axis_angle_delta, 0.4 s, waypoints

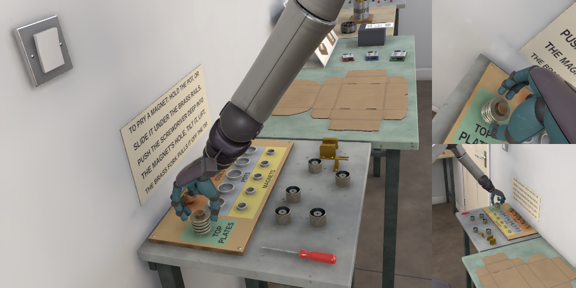R 665 176 42, 0 0 -100, 100 9 0, 47, tips 15 16 124, 24 78 126, 6 78 125, -10 41 61, -22 40 55. Base. Camera 242 772 554, 46 -77 -44, -88 -44 -15

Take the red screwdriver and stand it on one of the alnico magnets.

position: -2.3 0.0 2.6; rotation: -0.01 0.01 1.00 9.0; gripper: 3.1; thumb: 0.0 0.9 0.0; index: 0.0 -1.0 0.0; middle: 0.1 -0.9 0.0; ring: 0.0 -0.1 0.5; little: 0.1 -0.1 0.4
base: 0.0 0.0 0.0
